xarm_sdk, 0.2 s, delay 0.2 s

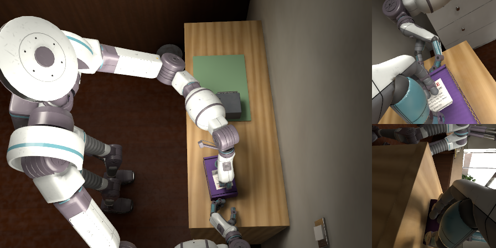R 676 -294 836, 38 72 -58, -88 47 0, 29, tips 21 33 153, 30 83 155, 6 83 154. L 656 -160 887, -3 14 -99, -17 97 14, 39, tips 21 -24 154, 30 -82 154, 6 -84 154. Base. Camera 537 -595 2393, -2 42 -91, 100 -2 -3
right.set_servo_cartesian([675.6, -293.6, 836.0, -179.6, 54.3, -117.6])
right.set_gripper_position(210)
right.move_thumb(21.5, 33.0, 153.2)
right.move_index(29.9, 82.7, 154.7)
right.move_middle(5.7, 82.8, 154.5)
left.set_servo_cartesian([655.5, -160.0, 886.9, 171.7, -0.3, -170.0])
left.set_gripper_position(279)
left.move_thumb(21.3, -23.7, 153.6)
left.move_index(29.6, -82.3, 154.2)
left.move_middle(5.8, -83.9, 153.7)
base.move(0.0, 0.0, 0.0)

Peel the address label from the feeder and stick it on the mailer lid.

right.set_servo_cartesian([676.2, -293.1, 836.7, -179.5, 54.3, -117.6])
right.move_thumb(21.5, 32.6, 153.6)
right.move_index(29.9, 82.3, 154.9)
right.move_middle(5.8, 82.9, 154.5)
left.set_servo_cartesian([654.8, -149.9, 883.5, 173.4, -0.2, -170.0])
left.set_gripper_position(474)
left.move_thumb(21.7, -11.5, 152.4)
left.move_index(29.6, -100.8, 154.1)
left.move_middle(5.8, -102.2, 154.6)
